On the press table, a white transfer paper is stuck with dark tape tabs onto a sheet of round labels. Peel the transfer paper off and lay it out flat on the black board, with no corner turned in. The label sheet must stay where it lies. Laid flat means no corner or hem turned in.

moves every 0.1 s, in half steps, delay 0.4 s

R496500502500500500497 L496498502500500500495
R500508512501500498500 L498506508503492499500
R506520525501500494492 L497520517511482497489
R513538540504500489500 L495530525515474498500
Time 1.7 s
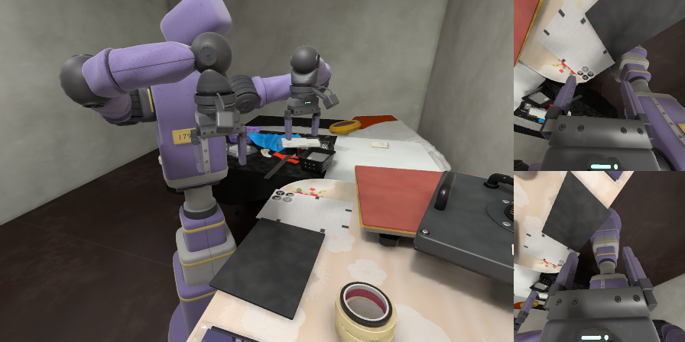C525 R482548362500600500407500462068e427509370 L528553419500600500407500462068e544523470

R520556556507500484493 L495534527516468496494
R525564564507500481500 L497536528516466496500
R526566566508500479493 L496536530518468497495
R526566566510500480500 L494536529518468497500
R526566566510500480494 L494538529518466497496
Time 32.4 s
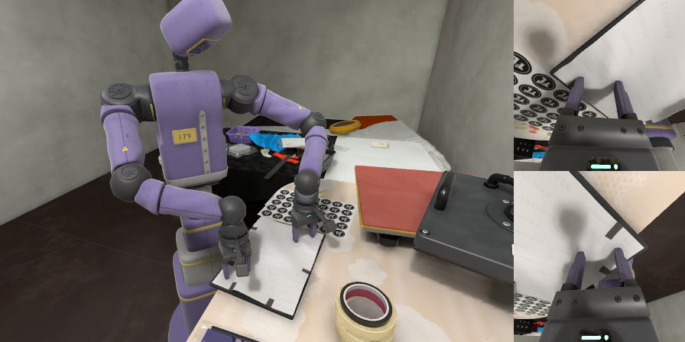C525 R483626374500600500407500463044e430561377 L531626406500600500407500463045e541554455

R467420497e465472477 L524418519
R449420493e449472476 L539418528
R444434492 L543434530
R451456492 L536454526
R470478496 L521476515
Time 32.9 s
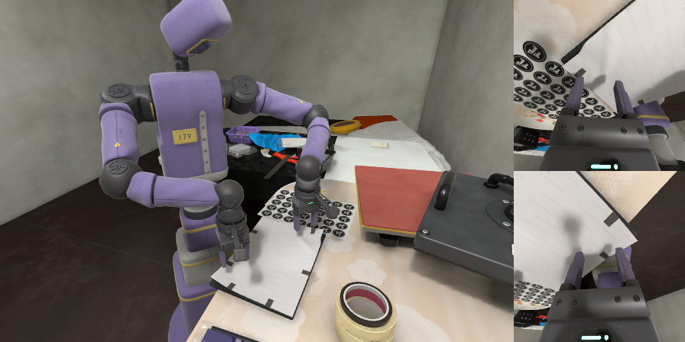C525 R482614373500600500407500463047e427556373 L531614406500600500407500463045e544548458

R488492500
hold
hold
L498498503
hold
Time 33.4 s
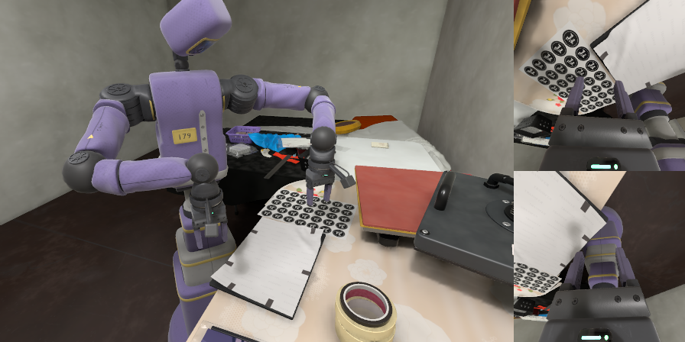C525 R471599371500600500407500463047e415550368 L541599412500600500407500463045e545536466

hold
hold
hold
hold
hold
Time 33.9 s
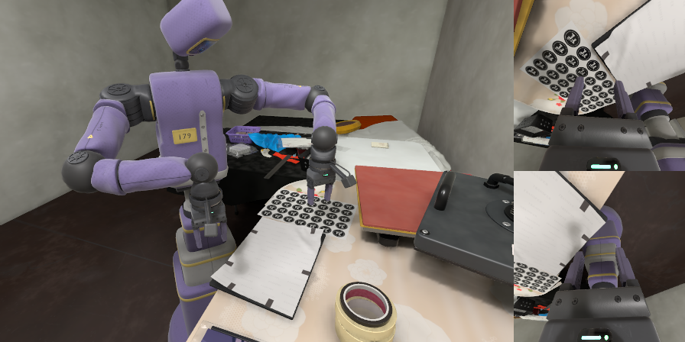C525 R471599371500600500407500463047e415550368 L541599413500600500407500463045e545536467

hold
hold
hold
hold
hold
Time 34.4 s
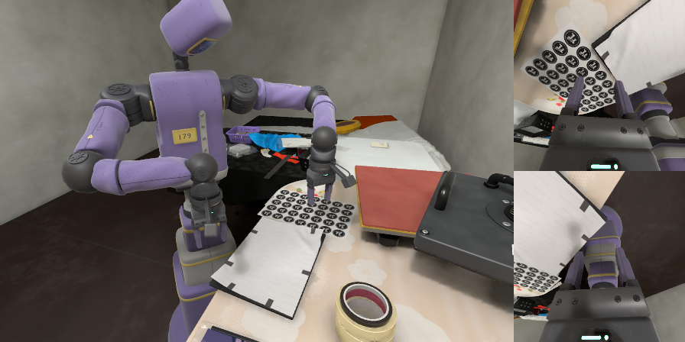C525 R471599371500600500407500463047e415550368 L541599413500600500407500463045e545536467

hold
hold
hold
hold
hold
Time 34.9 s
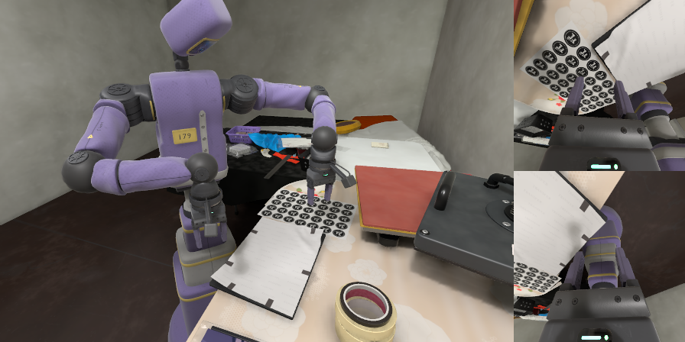C525 R471599371500600500407500463047e415550368 L541599413500600500407500463045e545536467

done
